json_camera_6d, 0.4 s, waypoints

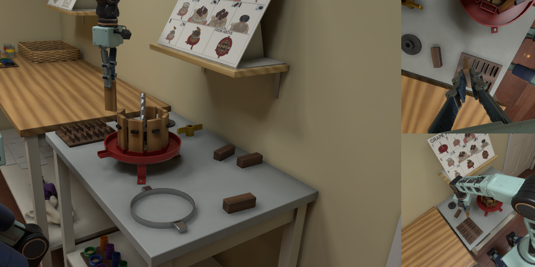R -308 -179 1325, -6 93 37, -33 34 -88, 11. Base. Camera 550, 5 -93 -37
{"arm": {"position": [-0.308, -0.179, 1.325], "rotation": [0.942, 0.174, -0.289, -0.332, 0.335, -0.882], "gripper": 0.011}, "base": [0.000, 0.000, 0.000]}

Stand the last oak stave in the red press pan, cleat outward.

{"arm": {"position": [-0.264, -0.170, 1.262], "rotation": [0.994, 0.014, 0.112, 0.098, 0.373, -0.923], "gripper": 0.000}, "base": [0.000, 0.000, 0.000]}
